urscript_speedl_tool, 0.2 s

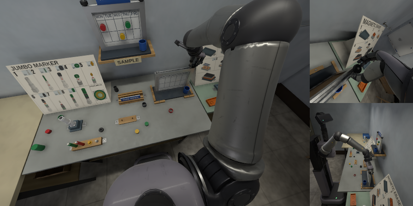R 227 404 502, 0 100 1, 86 0 52, 31, tips 12 17 105, 20 61 105, 5 61 105, -8 34 55. Base. Head -12 59. Camera 1411, 0 86 52, 100 0 0

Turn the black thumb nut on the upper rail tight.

speedl(in_tool([0.000, 0.000, 0.000, 0.00, 0.00, 0.00]), a=5)
rq_move(191)
set_thumb([0.000, 0.015, 0.000])
set_index([0.000, -0.013, 0.000])
set_middle([0.000, -0.013, 0.000])
set_ring([0.000, 0.000, 0.000])
set_base([0.000, 0.000, 0.00])
set_head([0.00, 0.00])
